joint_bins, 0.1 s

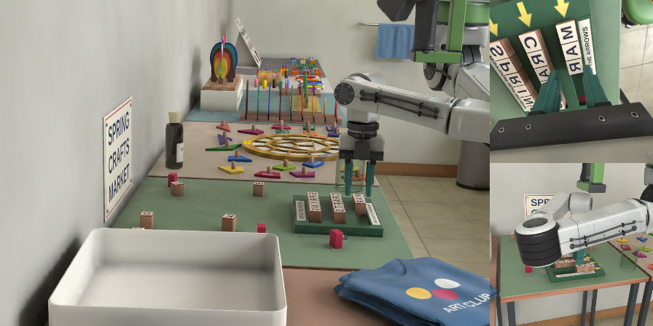R joints -102 80 92 135 -81 -96 -119, 551 165 68, 0 0 -100, -100 6 0, 35. Torso joints 326. Base. Camera 769 1767 508, 2 -97 -24, -100 -3 3

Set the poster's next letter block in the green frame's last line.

136 131 127 115 126 131 158 94 128 128 128 128
